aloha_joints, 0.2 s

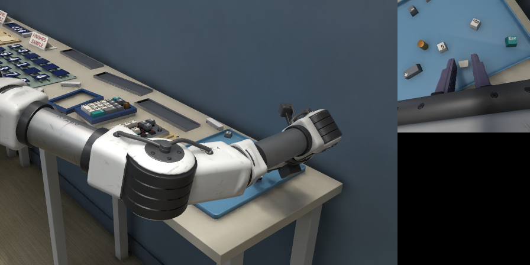R joints 59 80 -93 77 -57 74 -79, 801 -55 41, 0 69 -73, 100 -1 -1, 26. Torso joints 627. Base. Camera 225 -798 593, 43 78 -45, 88 -47 3
[1.038, 1.395, -1.624, 1.345, -0.986, 1.287, -1.387, 0.24, 0.627, 0.000, 0.000, 0.000]

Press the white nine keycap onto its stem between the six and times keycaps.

[1.040, 1.377, -1.613, 1.329, -0.968, 1.300, -1.407, 0.24, 0.627, 0.000, 0.000, 0.000]
